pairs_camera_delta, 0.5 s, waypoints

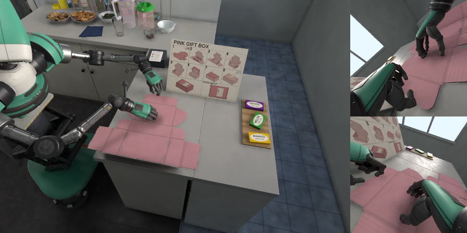R -149 -17 1124, 10 32 94, 99 7 -12, 60, tips 13 9 124, 21 83 125, 4 84 125, -12 85 121, -27 84 111. L -110 -125 1205, 18 80 57, -60 -37 71, 17, tips 17 -25 106, 17 -69 107, 6 -43 74, -10 -40 66, -22 -39 60. Base. Camera 1672, 2 -64 -76

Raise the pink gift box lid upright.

R: position x=+0 y=+6 z=+11 rotation rx=+0.0 ry=+0.4 rz=+0.1 grip=-1 thumb thumb_x=+2 thumb_y=+1 thumb_z=+0 index index_x=+0 index_y=-1 index_z=+0 middle middle_x=+0 middle_y=+0 middle_z=+0 ring ring_x=-1 ring_y=-1 ring_z=+1 little little_x=+0 little_y=+4 little_z=-1 | L: position x=-4 y=-1 z=+11 rotation rx=+2.7 ry=+4.0 rz=+7.1 grip=-1 thumb thumb_x=+0 thumb_y=+0 thumb_z=+0 index index_x=+0 index_y=+1 index_z=+0 middle middle_x=+0 middle_y=+1 middle_z=+0 ring ring_x=+0 ring_y=+0 ring_z=+0 little little_x=+0 little_y=+0 little_z=+0 | base forward=+0 left=+0 turn_left=-0.1
